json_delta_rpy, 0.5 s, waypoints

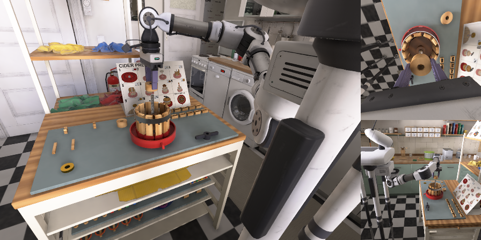R 678 183 262, 0 0 -100, 99 13 0, 49. Base. Camera 31 349 477, 79 -37 -49, -39 -92 5

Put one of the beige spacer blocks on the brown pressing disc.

{"arm": {"position": {"x": -0.8, "y": -1.7, "z": -42.3}, "rotation": {"roll": -0.1, "pitch": 0.2, "yaw": -0.1}, "grip": 0.35}, "base": {"forward": -0.1, "left": 0.0, "turn_left": 0.0}}
